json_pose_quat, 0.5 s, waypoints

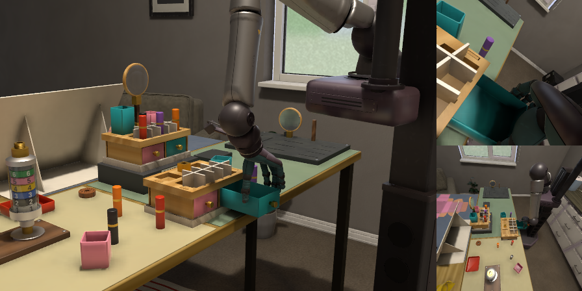R 192 269 50, 1 -1 -100, 15 -99 1, 88, tips 14 -5 124, 21 98 125, 5 99 125, -13 99 122, -28 94 107. Base. Camera -599 1088 452, 73 -64 -24, -65 -76 1
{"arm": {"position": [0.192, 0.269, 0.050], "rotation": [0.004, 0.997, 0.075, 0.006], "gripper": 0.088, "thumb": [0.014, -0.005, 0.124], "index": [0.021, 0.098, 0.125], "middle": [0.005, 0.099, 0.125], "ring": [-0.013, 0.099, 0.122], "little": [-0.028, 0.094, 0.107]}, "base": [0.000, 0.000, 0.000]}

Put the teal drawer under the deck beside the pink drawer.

{"arm": {"position": [0.203, 0.266, 0.050], "rotation": [0.006, 0.995, 0.095, 0.005], "gripper": 0.074, "thumb": [0.014, 0.025, 0.125], "index": [0.020, 0.081, 0.127], "middle": [0.005, 0.089, 0.125], "ring": [-0.012, 0.093, 0.122]}}
